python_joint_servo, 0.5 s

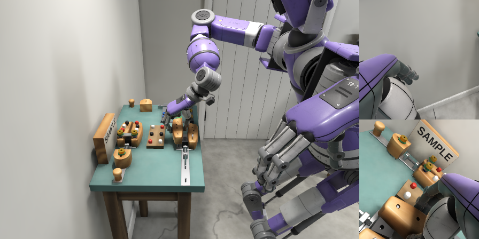R joints 131 32 -121 129 -137 76 -75, 454 -69 59, 0 -9 -100, 100 7 0, 36, tips 14 20 124, 24 71 125, 7 71 125, -10 43 56. L joints 129 119 -52 128 103 -93 21, 269 441 332, 0 0 -100, -98 -18 0, 96, tips 15 12 123, 21 -106 124, 4 -106 125, -13 -107 122. Torso joints 362. Base. Camera 438 709 573, 1 -85 -52, -100 -1 0
right.servo_j([2.294, 0.554, -2.104, 2.260, -2.397, 1.327, -1.315])
right.gripper.move(0.036)
right.move_thumb(0.014, 0.020, 0.124)
right.move_index(0.024, 0.071, 0.125)
right.move_middle(0.007, 0.071, 0.125)
right.move_ring(-0.010, 0.043, 0.056)
left.servo_j([2.249, 2.084, -0.904, 2.228, 1.790, -1.620, 0.368])
left.gripper.move(0.096)
left.move_thumb(0.015, 0.012, 0.123)
left.move_index(0.021, -0.106, 0.124)
left.move_middle(0.004, -0.106, 0.125)
left.move_ring(-0.013, -0.107, 0.122)
torso.move(0.362)
base.move(0.000, 0.000, 0.000)

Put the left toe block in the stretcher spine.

right.servo_j([2.275, 0.571, -2.133, 2.241, -2.455, 1.253, -1.375])
right.gripper.move(0.021)
right.move_thumb(0.017, 0.046, 0.117)
right.move_index(0.023, 0.058, 0.122)
right.move_middle(0.005, 0.058, 0.121)
left.servo_j([2.249, 2.084, -0.905, 2.229, 1.789, -1.620, 0.368])
